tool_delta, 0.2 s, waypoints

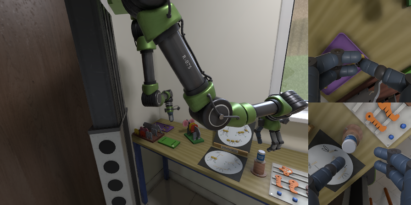R 486 418 577, 0 100 0, 12 0 -99, 43, tips 0 -31 146, 12 30 147, -12 30 147. L 104 498 1113, 10 97 22, -5 23 -97, 0, tips 0 9 129, 12 -6 130, -12 -10 131. Base. Camera 1381, -3 27 96, 100 9 0

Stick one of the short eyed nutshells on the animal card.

R500500500500500500501t500500500i500500500m500500500 L546539421519513563500t500498499i500500501m500503498 B500500500
